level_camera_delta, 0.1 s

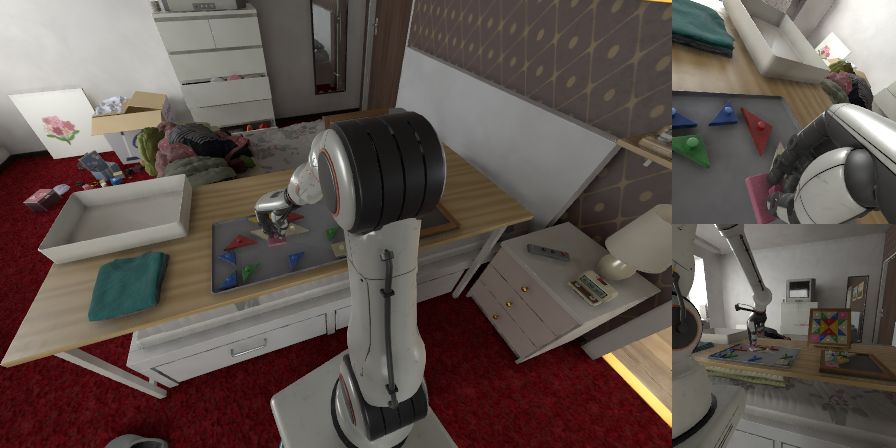R -201 640 577, -5 100 3, -86 -5 51, 6, tips 21 52 177, 34 80 178, 9 79 179, -14 59 84, -30 58 76. Base. Camera 728, 0 72 69, 100 0 0

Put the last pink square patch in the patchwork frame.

R540493521499512500494t500504499i500498500m499497499r500500500l501500500 B500500500
